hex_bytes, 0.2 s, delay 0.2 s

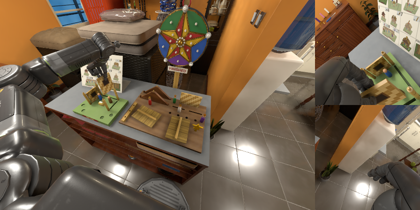R 504 146 145, 0 100 0, 50 0 87, 96, tips 15 -12 123, 21 106 124, 4 106 125, -13 107 122, -28 104 102. L -322 341 543, -3 100 1, 91 3 -41, 3, tips 14 -35 124, 24 -53 126, 6 -54 125, -10 -42 56, -22 -42 51. Base. Head 20 46. Camera 608, 0 73 68, 100 0 0

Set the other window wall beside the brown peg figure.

8008008008008008000008008008008008008008008008008008008008008008008008008207F87FD7F9FFF800800800800800800800800800800800800800800800800800800800800
